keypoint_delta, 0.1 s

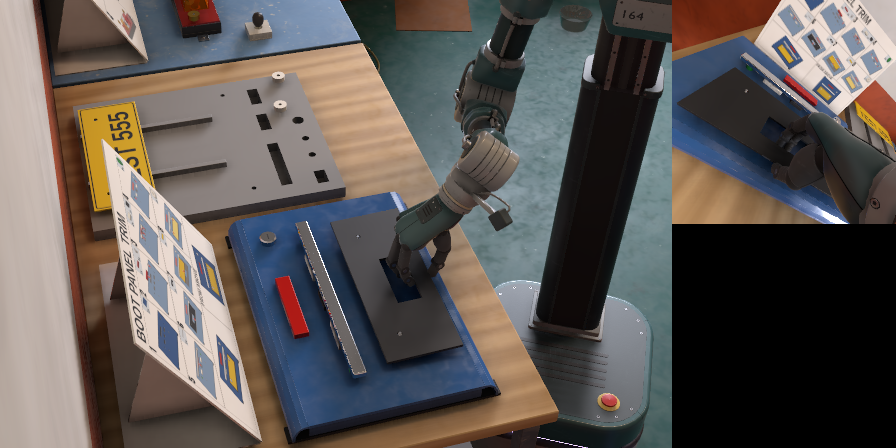R 146 1212 1187, 1 100 -1, -96 1 -28, 23, tips 15 27 124, 24 65 126, 6 65 125, -11 43 56, -22 42 51. Base. Camera 1271, 1 68 73, 100 -1 0

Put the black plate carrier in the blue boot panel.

R500505500485501496513501504t501515496i499492498m499492497r500500500l500500500 B500500500
